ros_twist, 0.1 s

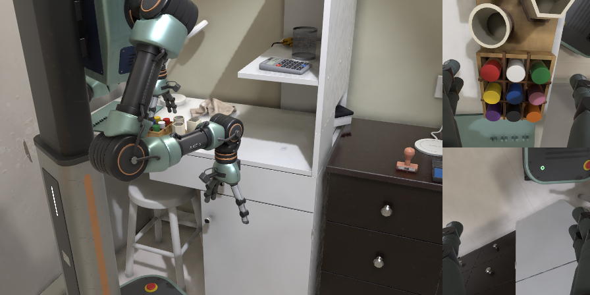R 204 -260 762, 0 0 -100, 0 100 0, 126, tips 0 -75 146, 12 74 147, -12 74 147. L 358 288 832, 0 0 -100, -91 -42 0, 126, tips 0 75 145, 12 -74 146, -12 -74 147. Base. Camera -498 -1093 1462, 57 70 -43, 77 -64 -2

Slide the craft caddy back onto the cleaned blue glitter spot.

right_twist: {linear: {x: 0.000, y: 0.000, z: 0.000}, angular: {x: 0.00, y: 0.00, z: 0.00}}
right_gripper: {position: 0.126}
right_thumb: {thumb_x: 0.000, thumb_y: 0.000, thumb_z: 0.000}
right_index: {index_x: 0.000, index_y: 0.000, index_z: 0.000}
right_middle: {middle_x: 0.000, middle_y: 0.000, middle_z: 0.000}
left_twist: {linear: {x: 0.003, y: -0.003, z: -0.019}, angular: {x: 0.00, y: 0.00, z: 0.00}}
left_gripper: {position: 0.126}
left_thumb: {thumb_x: 0.000, thumb_y: 0.000, thumb_z: 0.000}
left_index: {index_x: 0.000, index_y: 0.000, index_z: 0.000}
left_middle: {middle_x: 0.000, middle_y: 0.000, middle_z: 0.000}
cmd_vel: {linear: {x: 0.000, y: 0.000}, angular: {z: 0.00}}
